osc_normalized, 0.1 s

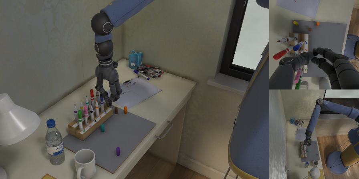R 746 -205 165, -5 -2 -100, -100 6 5, 0, tips 0 -12 176, 15 15 180, -15 2 175. Base. Camera 151 670 922, 39 -74 -56, -87 -48 3

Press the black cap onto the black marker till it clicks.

[0.104, 0.109, 0.074, -0.004, 0.019, 0.000, 1.00, 0.000, 0.000, 0.000, 0.000, 0.000, 0.000, 0.000, 0.000, 0.000, 0.000, 0.000, 0.000]
